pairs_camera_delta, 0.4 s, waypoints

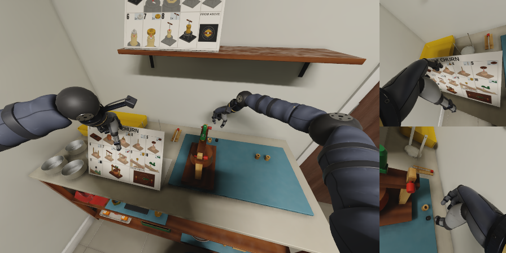R 171 -15 757, 1 78 62, -70 -44 56, 20, tips 15 23 124, 15 71 125, 7 43 74, -10 40 66, -22 39 59. L -270 38 480, 0 78 63, 41 57 -71, 96, tips 15 13 123, 24 -106 124, 6 -106 125, -10 -40 66, -21 -39 59. Base. Camera 647, 0 -78 -63

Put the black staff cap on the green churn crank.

R: position x=+16 y=+48 z=+71 rotation rx=+0.3 ry=+0.6 rz=+0.3 grip=+1 thumb thumb_x=+0 thumb_y=+0 thumb_z=+0 index index_x=+0 index_y=-1 index_z=+0 middle middle_x=+0 middle_y=+0 middle_z=-1 ring ring_x=+0 ring_y=+1 ring_z=+0 little little_x=+0 little_y=+0 little_z=+0 | L: position x=+0 y=+0 z=+0 thumb thumb_x=+0 thumb_y=+0 thumb_z=+0 index index_x=+0 index_y=+1 index_z=+0 middle middle_x=+0 middle_y=+0 middle_z=+0 ring ring_x=+0 ring_y=+0 ring_z=+0 little little_x=+0 little_y=+0 little_z=+0 | base forward=+0 left=+0 turn_left=+0.0
